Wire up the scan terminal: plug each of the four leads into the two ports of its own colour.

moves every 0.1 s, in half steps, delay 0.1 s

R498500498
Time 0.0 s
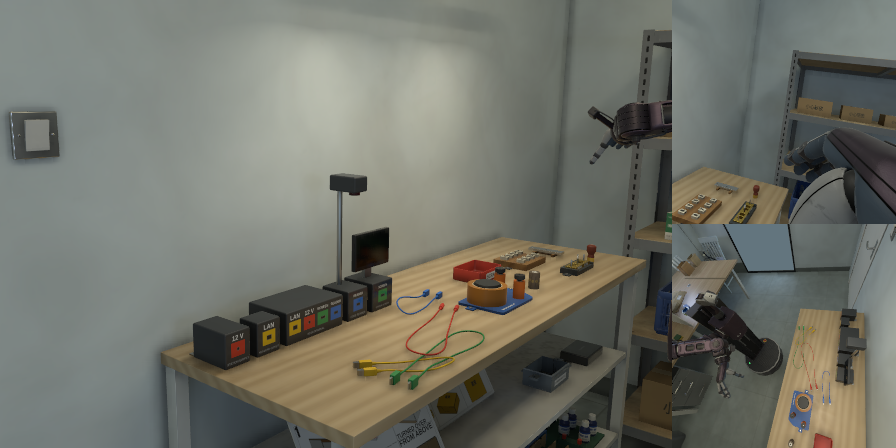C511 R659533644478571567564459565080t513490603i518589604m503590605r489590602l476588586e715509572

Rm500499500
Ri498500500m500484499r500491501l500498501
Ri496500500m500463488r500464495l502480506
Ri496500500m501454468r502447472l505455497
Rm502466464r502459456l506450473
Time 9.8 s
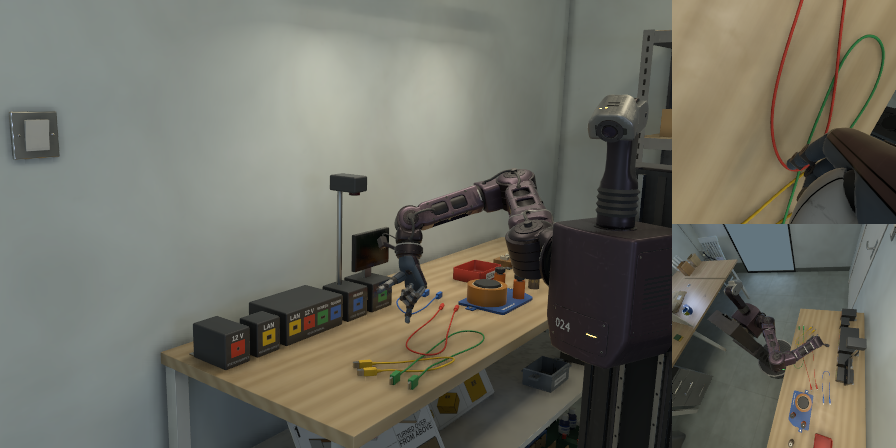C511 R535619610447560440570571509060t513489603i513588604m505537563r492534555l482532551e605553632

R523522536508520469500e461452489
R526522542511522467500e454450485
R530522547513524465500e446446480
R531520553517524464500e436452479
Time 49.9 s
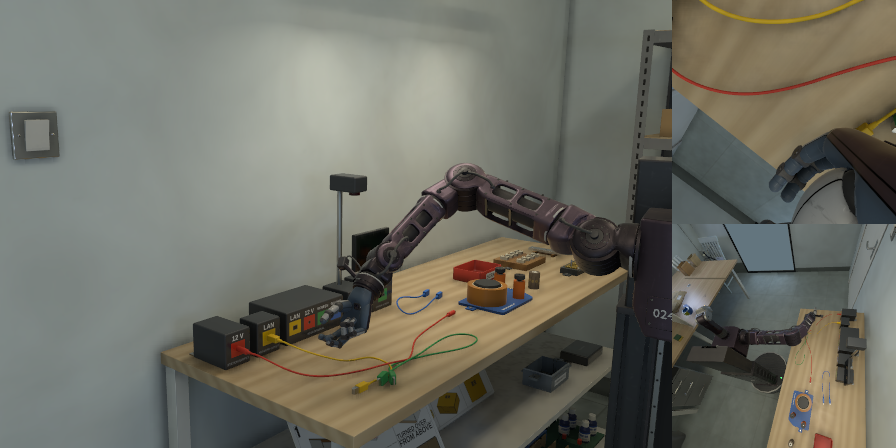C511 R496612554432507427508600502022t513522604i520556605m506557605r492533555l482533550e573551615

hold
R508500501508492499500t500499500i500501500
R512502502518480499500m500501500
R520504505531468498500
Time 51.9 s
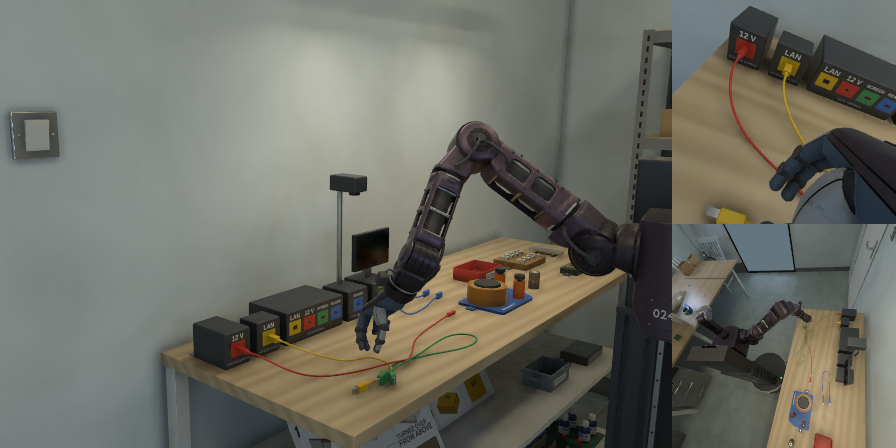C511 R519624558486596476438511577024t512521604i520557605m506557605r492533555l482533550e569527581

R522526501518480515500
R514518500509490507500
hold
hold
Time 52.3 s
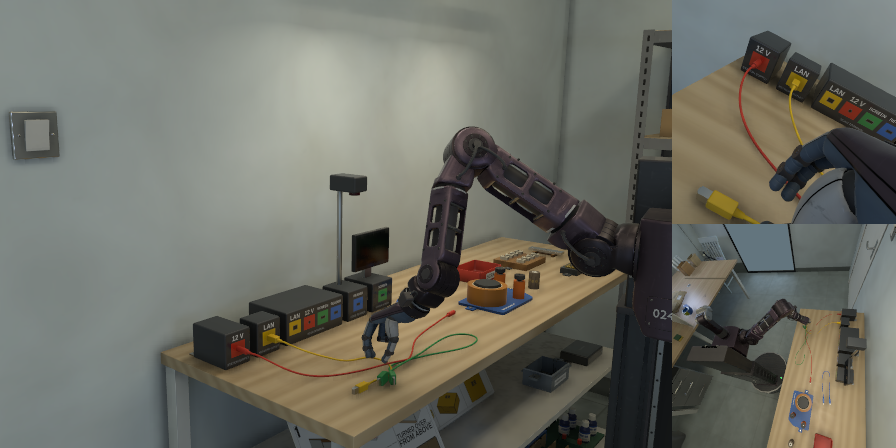C511 R522628559481597482430500571024t512521604i520557605m506557605r492533555l482533550e567530580

hold
R484514488500496500500
R465532475498492500500
R462544470498490500500
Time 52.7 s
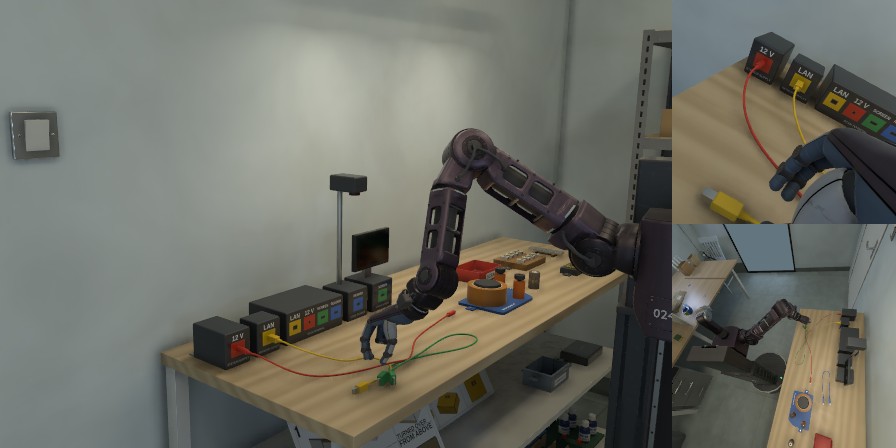C511 R519631557482597481428500570024t512521604i520557605m506557605r492533555l482533550e565533579

R473544478500492500500
R488540488
R497536495
R500522498
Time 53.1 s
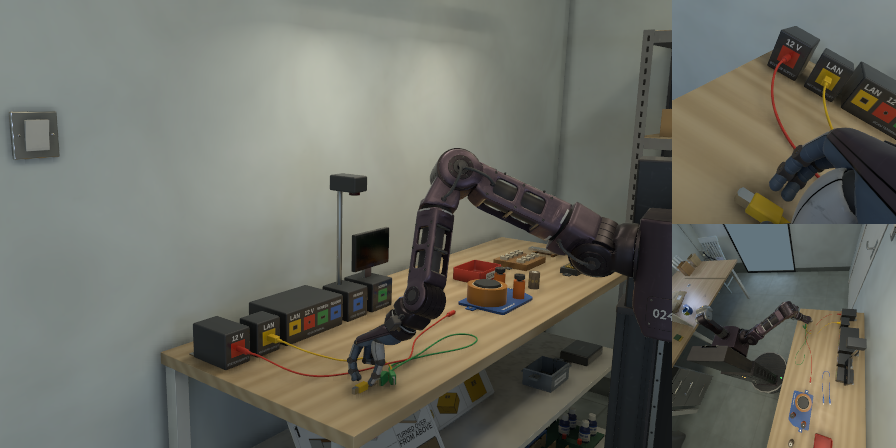C511 R515639553483597481426500567024t512521604i520557605m506557605r492533555l482533550e560542578

R502508500
hold
hold
hold
Rt500503500i500496500m500496500
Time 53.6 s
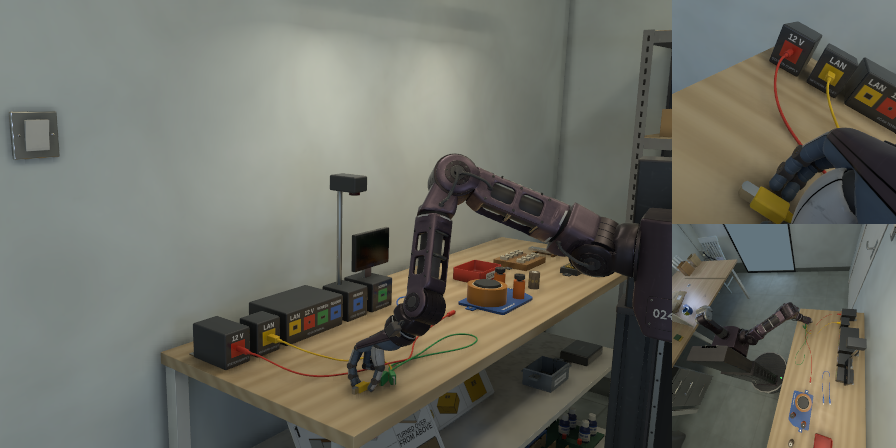C511 R515640554483597481426500567024t512521604i520557605m506557605r492533555l482533550e560543578

hold
Rt500503500i500496500m500496500
Rt500503500i500496500m500496500
Ri500496500m500496500
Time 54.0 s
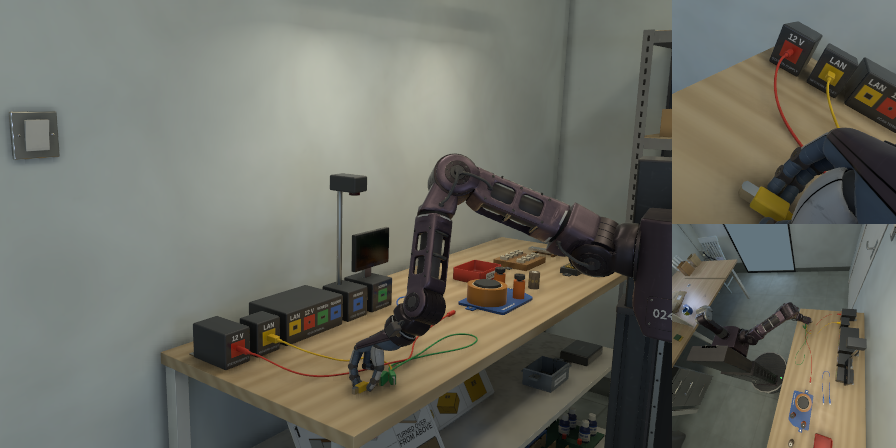C511 R515640554483597481426500567015t513524604i520552605m506552605r492533555l482533550e560543578

Rt500503500i500496500m500496500
Ri500496500m500496500
Rt500498500i500495500m499495500
Rt500503499i499499499m499499499
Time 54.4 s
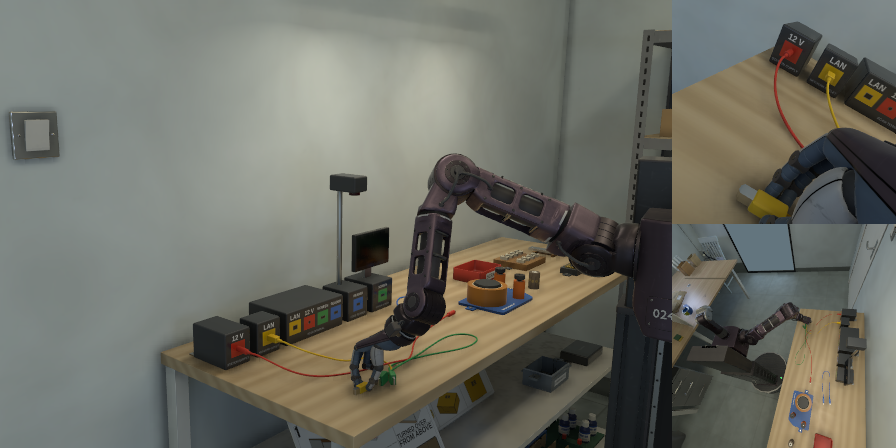C511 R515640554483597481426500567011t513525604i520548606m506548605r492533555l482533550e560543578

Rt501510497i499497498m499497498r500501499l500500499
Rt502517495i499496498m500496497r500500497l501500498
Rt502516495i499494498m500494497
R502486500i498493498r500500498l501500498e505486495
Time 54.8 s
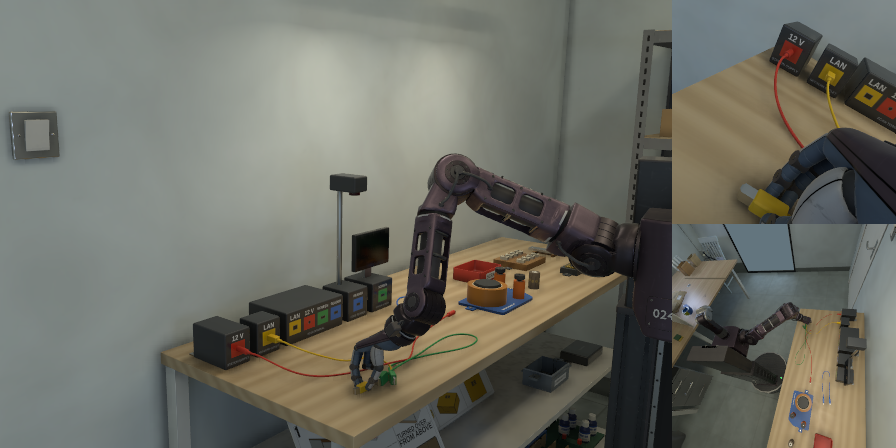C511 R515640554483597481426500567008t513528604i520549605m505549605r492534553l482533548e560543578

R502460500t501514496i498492497m499493497r500500498l500500498e517464494
R502438500490508503500r500500498e527450508
R504430503473524504500r500500498l500500498
R500434512459536506500
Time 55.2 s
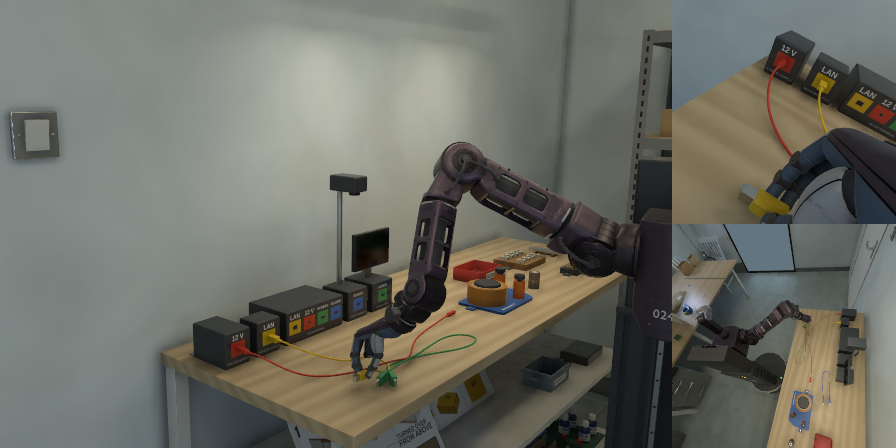C511 R515630554480595474430505572008t512527604i519548605m505549605r492533550l482533546e564534580

R497442522453540507500r500500498l500501498
R493452533451540507500
R490464543451540507500
R487476551451540505500r500501499l500501499
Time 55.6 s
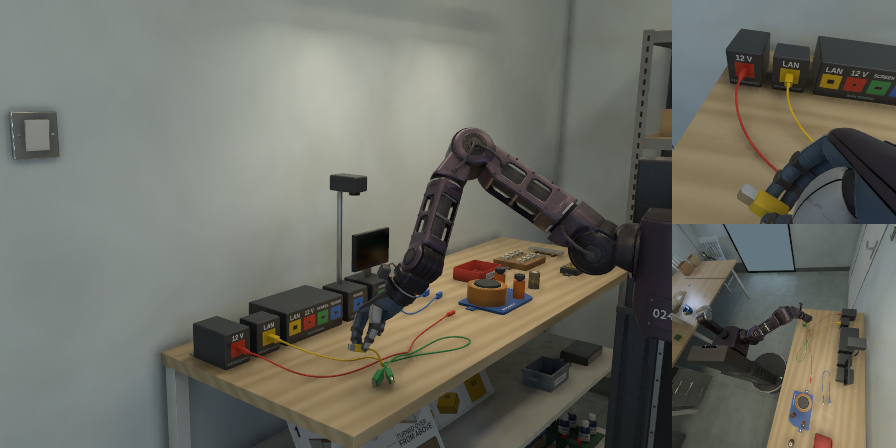C511 R513620559466581452451529583008t512527604i519548605m505549605r492533549l482534544e572531595

R484486556449538505500
R482492558449538503500
R483498560449538503500
R484502558449536503500t501514495r499501499
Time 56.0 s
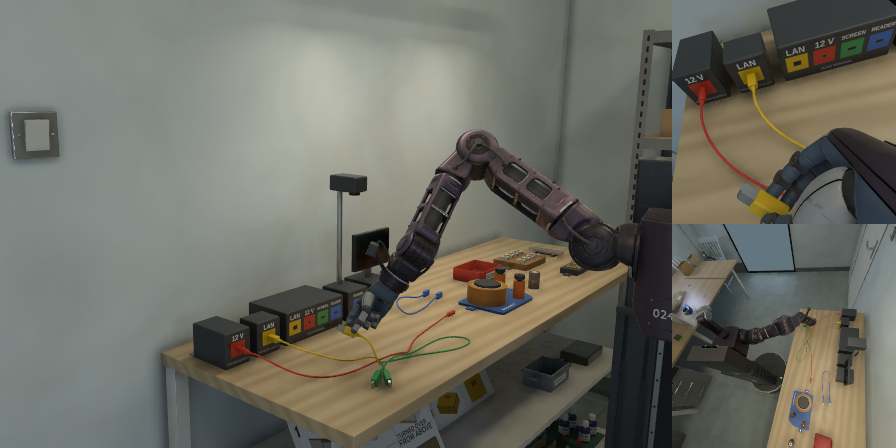C511 R509618570449560438472557577008t512527604i519548605m505549605r492534548l482535543e578534608

R482504558447534501500
R482508558445534500500
R482510558446534498500
R482514556446532498500
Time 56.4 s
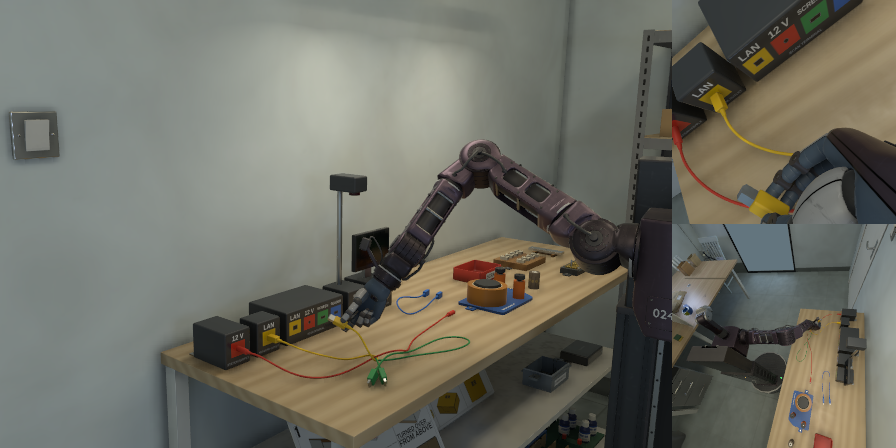C511 R504618582434535434488582555008t512528604i519548605m504549605r491535547l482535543e583541618

R482516556446530496500
R483526552446528496500
R483534548444528496500e480536501
R486540540450524495500e478542501
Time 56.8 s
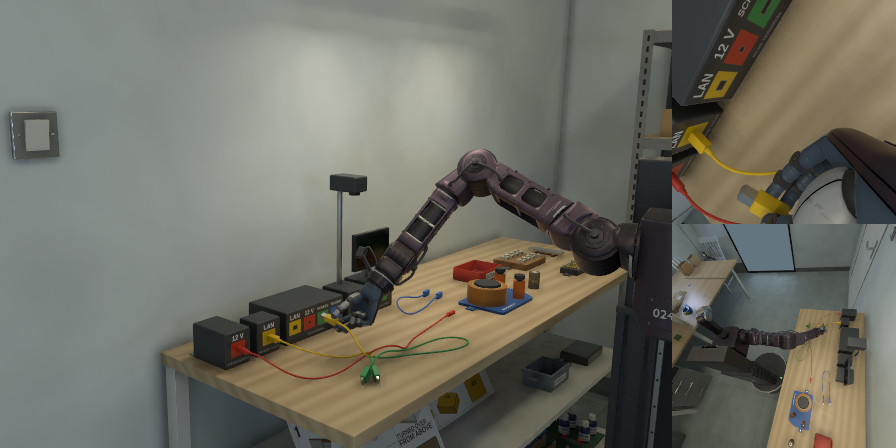C511 R500623593421512439499598521008t512528604i519548605m504549605r491535547l482535543e581546620

R489538535464516497500e474542496
R493530523478508497500e480532495
Re488518496
hold
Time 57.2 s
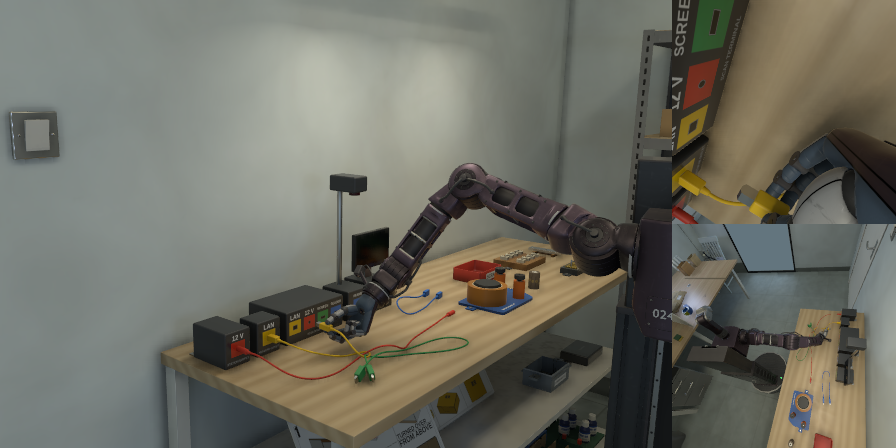C511 R498628599417503444502600502008t512528604i519548605m504549605r491535547l482535543e578552620

hold
hold
R500500498
hold
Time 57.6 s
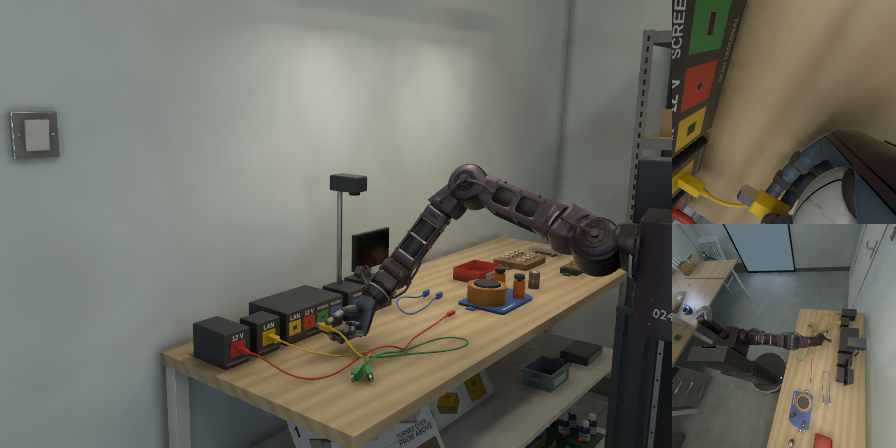C511 R498628599417503444502600503008t512528604i519548605m504549605r491535547l482535543e578552620

hold
R479504519498502500500
R456510538498502498500
R449518545499500496500
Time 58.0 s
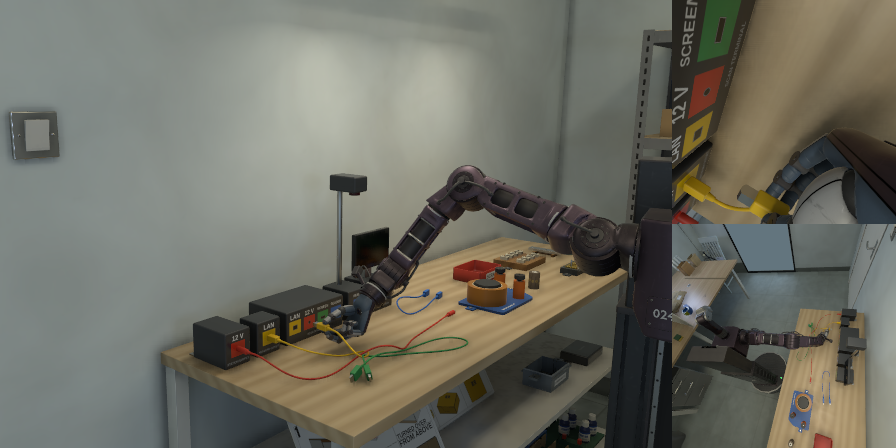C511 R493629603417503445503600502008t512528604i519548605m504549605r491535547l482535543e574554617

R456520540499500496500
R470520528
R479520517
R491512507
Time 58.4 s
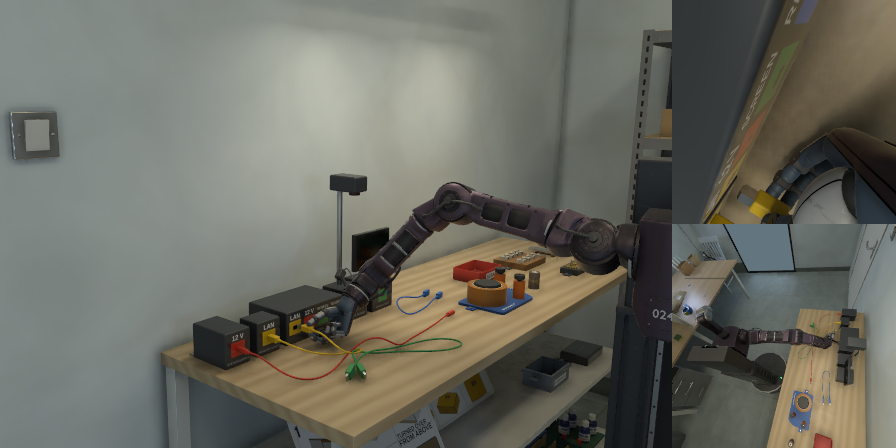C511 R486634609417505444505600501008t512528604i519548605m504549605r491535547l482535543e568562613

R498504502
hold
hold
hold
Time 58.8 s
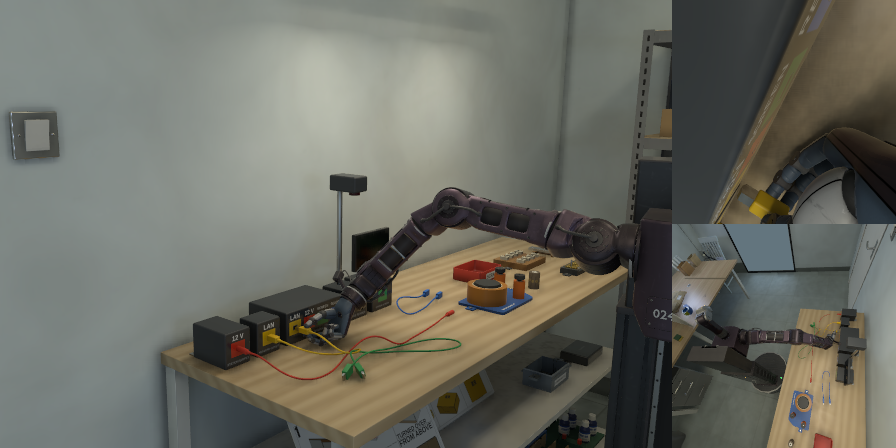C511 R486634609417505445505600501008t512527604i519548605m504548605r491535547l482535543e568563612

hold
hold
hold
hold
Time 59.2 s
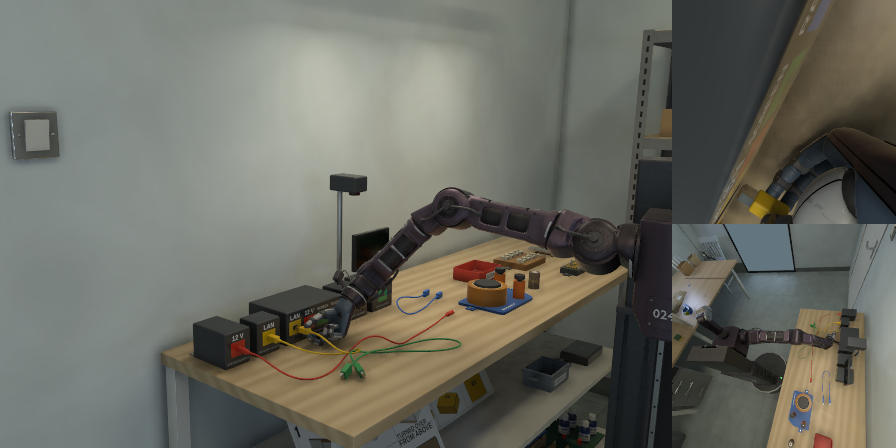C511 R486634609417505445505600501008t512527604i519548605m504548605r491535547l482535543e568563612

hold
hold
R500502500
R500502502
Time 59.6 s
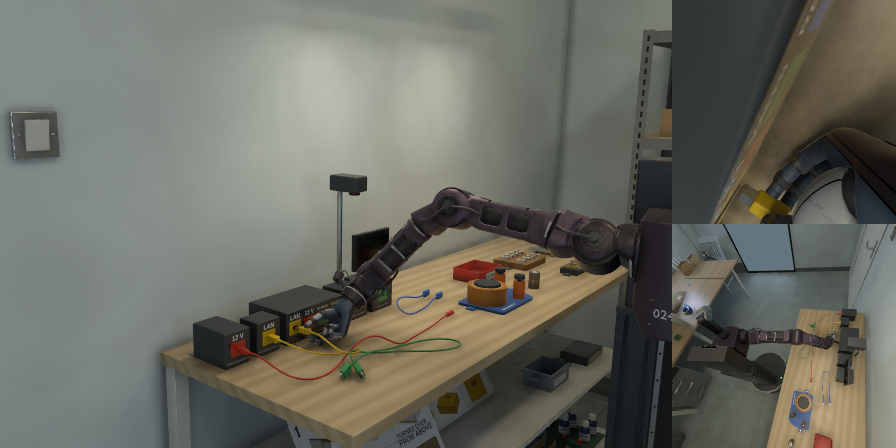C511 R486634609417505445505600501008t512527604i519548605m504548605r491535547l482535543e568563612

R495502503
R493502505
R491502505500500500500t500515495m501494497r500501500
R493502505
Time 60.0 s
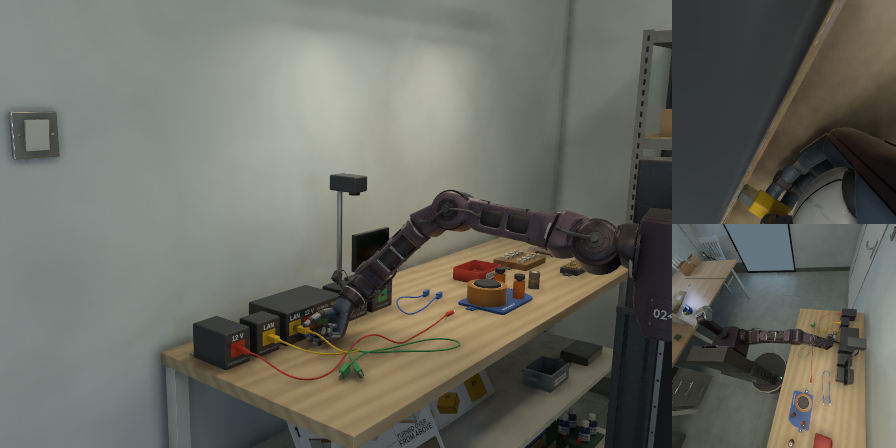C511 R485634611417505445505600501008t512527604i519548605m505548605r491535547l482535543e567565611

hold
hold
R498500502
hold
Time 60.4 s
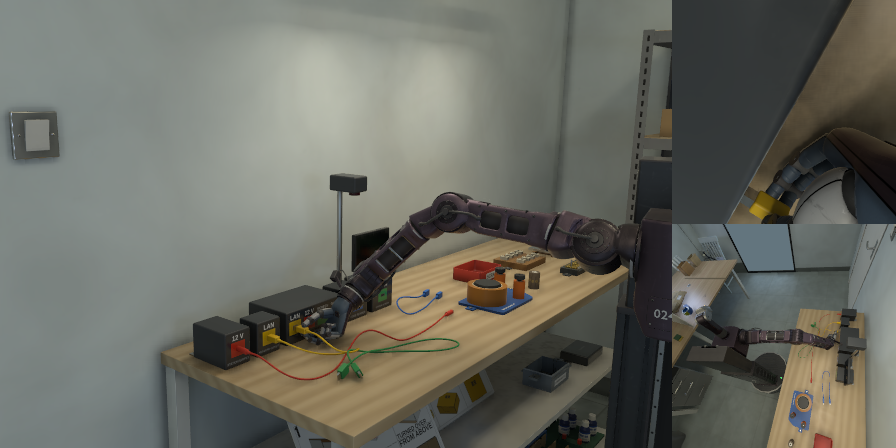C511 R484634611417505445506600501008t511527604i519548605m506548605r491536547l482535543e567566611

hold
hold
hold
hold
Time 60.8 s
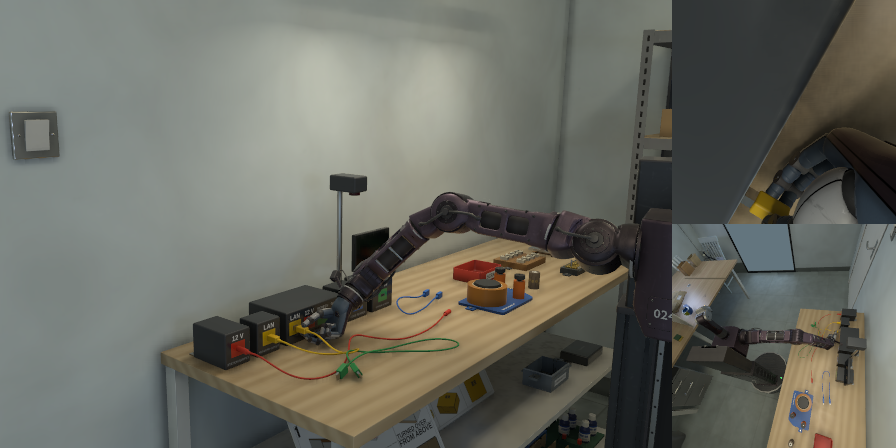C511 R484634611417505444506600501008t511527604i519548605m506548605r491536547l482535543e567566611

hold
R495500503t504528487i498487495m499488493r500500501
R491500505t508542472i496479489m498480487l500500501
R489500507t510546464i495475486m497477484
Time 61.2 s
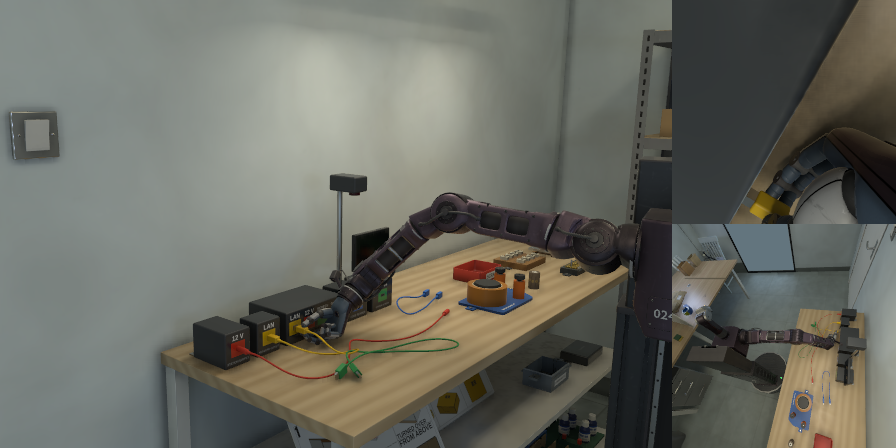C511 R484634611417505445506600501006t511528604i520547605m506548605r491536548l482535543e567566611

R491500507t510547463i494474484m497475482r500500499l501500500
R489498507l500500499
R487498508i494473484m498474482
R484498510m498474482
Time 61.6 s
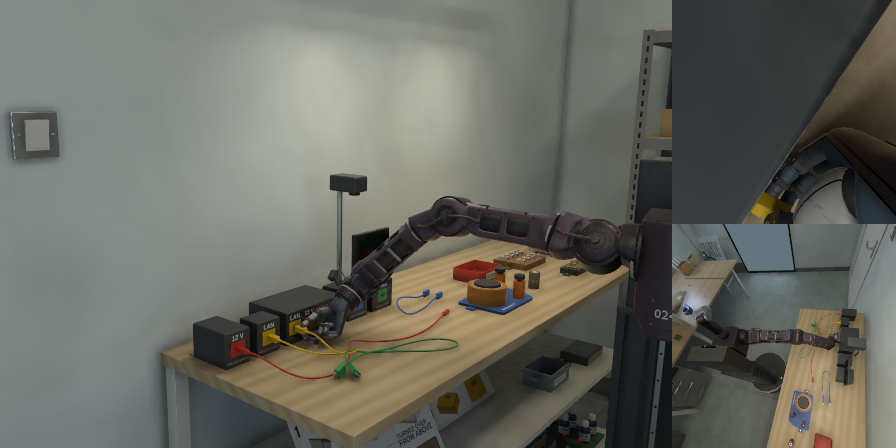C511 R483634612417505444506600501006t510529603i520547605m505548605r491536547l481535543e566568610

R484498510
R485496508
R482496510
hold
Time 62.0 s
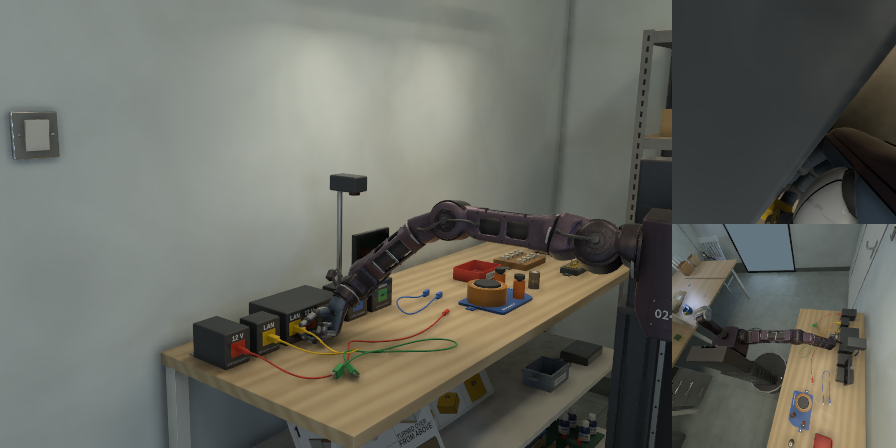C511 R482634613418505444506600501006t509529603i519547605m505548605r491536547l481535543e565570609

hold
hold
hold
hold
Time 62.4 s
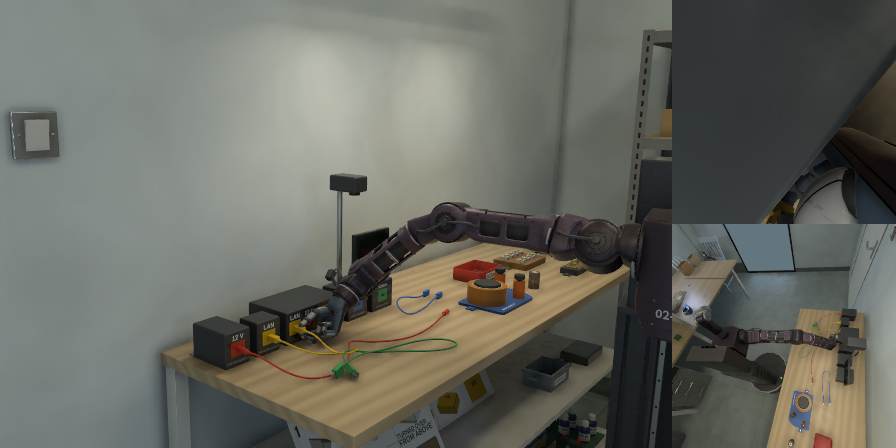C511 R482634613418505444506600500005t508529603i519547605m505548605r491536547l481535543e565571609

hold
hold
R492498503
R496500499
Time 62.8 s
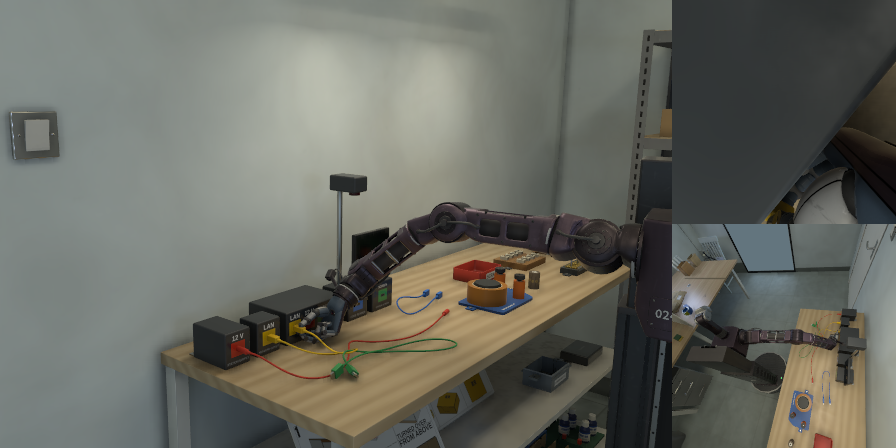C511 R482634613417505444506600500005t508529603i519547605m505548605r491536547l481535543e565570609

R498500498
R502502498
hold
hold
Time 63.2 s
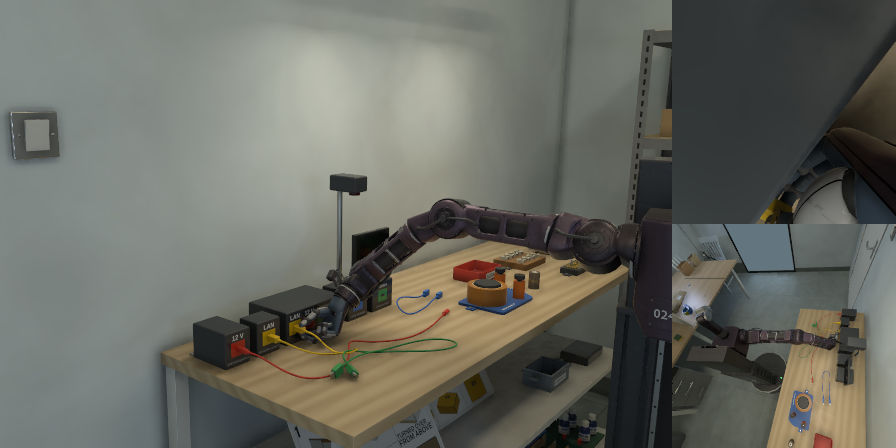C511 R482634613417505444505600501006t509529603i520547605m505548605r491536547l481535543e566568610

hold
Rt505528486i497486493m499486492
Rt499500500i500499500m500499500
Rt500498500i501502500m501502500
Rt501497500i501504500m501504500
Rt502495500i500508500m501509500r500500501l500500501
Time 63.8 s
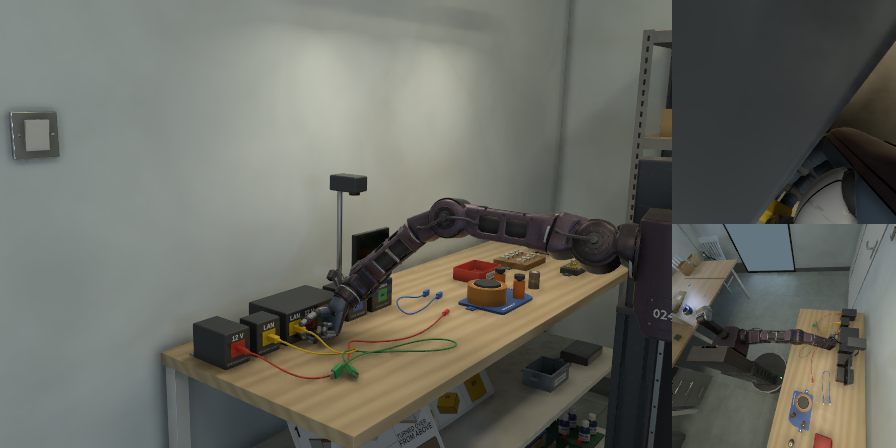C511 R482634613417505445505600501010t509525604i520549605m505548606r491536547l481535543e566568610

Rt503495500i500508500m501510499r500497503l500500503
Rt502497501i500504500m501511499r500499505l500499503
Rt502500501m501511500r500499503l501498504
R509506505m501511500r500500502l501499503
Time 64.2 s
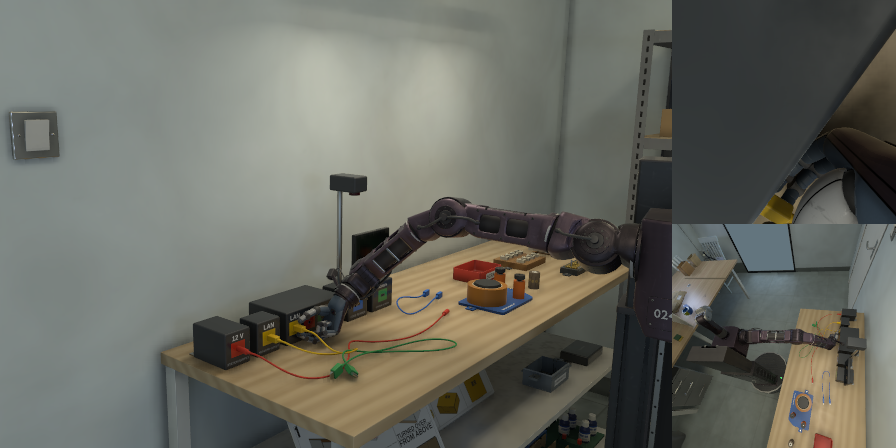C511 R482633612417505445505600501020t512521604i519556605m505551604r492534551l481534546e566568610

R526504516m501512500r500500502
R544492516t500501500m501512501l500500501
R560472504m501512501r500500502l500500501
R565448483m501510501r500500502l500500501e546412529
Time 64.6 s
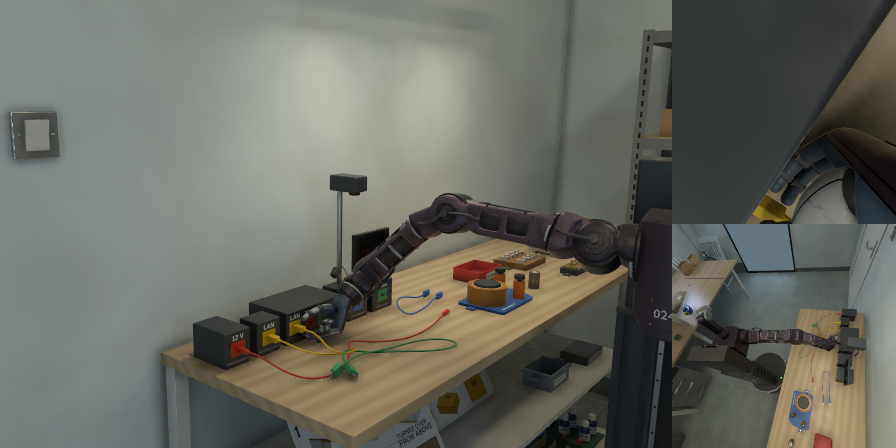C511 R487632615417505445505600501022t512522605i519556605m506558604r492534553l482533548e569561613

R564426464m500501501e555404526
R563418452m499494500r500500501e558406518
R560418448m499492500r500500501l501500501e557410508
R548436458e546432502
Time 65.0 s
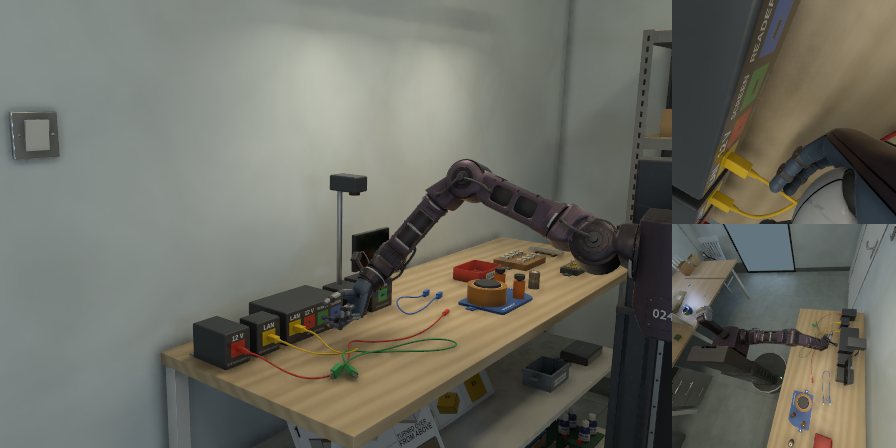C511 R499619609416505445505600501023t512522605i519556605m505560605r492534555l482533549e581541617

R526466475e524466499
Rl500499500
R501498496
hold
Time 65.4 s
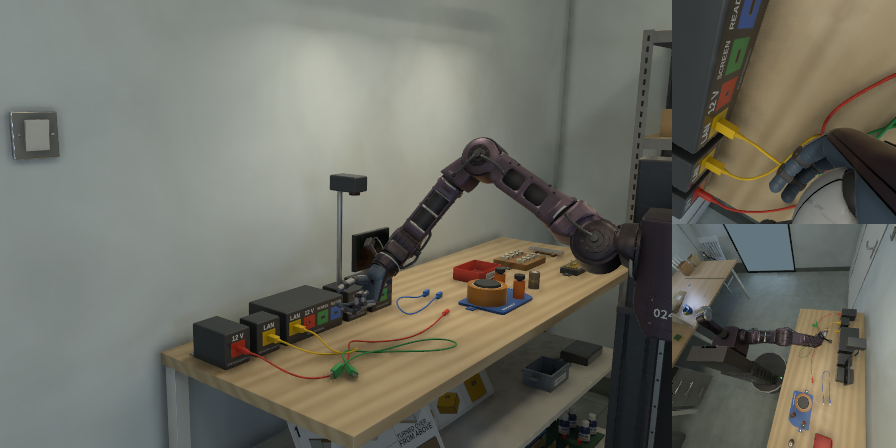C511 R504613605417505445505600501021t512522605i519556605m505556605r492534556l482533550e584537617

hold
Rt500497501i500505502m500497498
Rt500487501i499516502m499487488
R500500498t500476500i496525500m499483475
